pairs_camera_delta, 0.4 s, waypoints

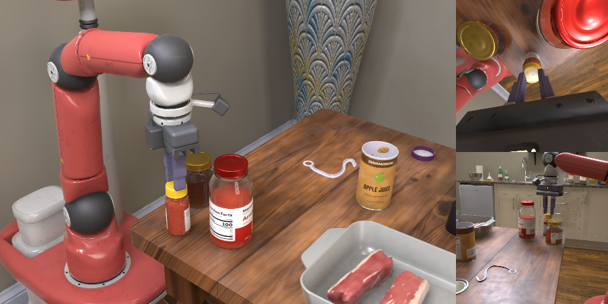R -92 47 995, 0 87 50, 47 44 -77, 24. Camera 649, -1 -87 -50

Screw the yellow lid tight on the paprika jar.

position x=-9 y=-27 z=-5 rotation rx=-4.5 ry=-4.2 rz=-6.0 grip=+46
